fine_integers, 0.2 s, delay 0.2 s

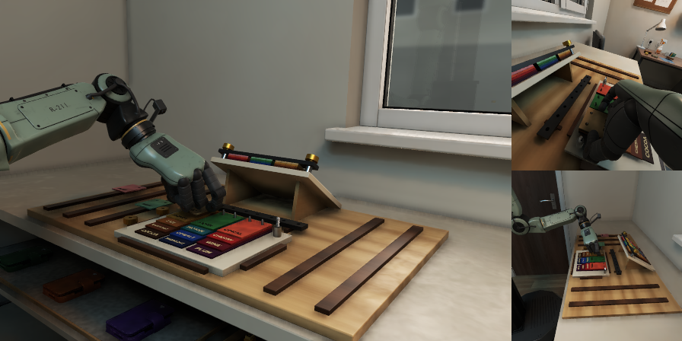R 534 -188 45, 36 -12 -93, -31 -95 0, 29, tips 22 23 130, 22 89 131, 8 54 78, -14 50 69. Camera -167 -533 277, 93 31 -20, 32 -95 3
53419,-18791,4544,29840,-4736,5808,2924,2175,2314,12984,2183,8934,13067,799,5362,7808,-1387,5022,6920

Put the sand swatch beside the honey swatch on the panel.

53422,-18794,4235,29843,-4726,5811,1397,2163,2617,12898,2279,8558,12962,800,5319,7829,-1384,4986,6999
